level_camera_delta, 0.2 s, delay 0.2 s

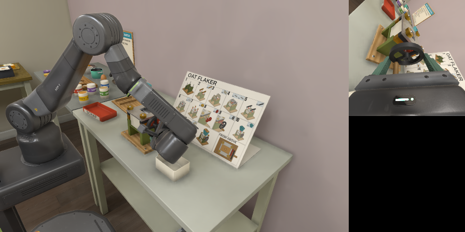R -56 445 741, -25 24 94, 38 -87 32, 91. Base. Camera 1431, 1 47 88, 100 -2 0

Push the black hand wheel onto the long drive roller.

R504506506500500500490 B500500500
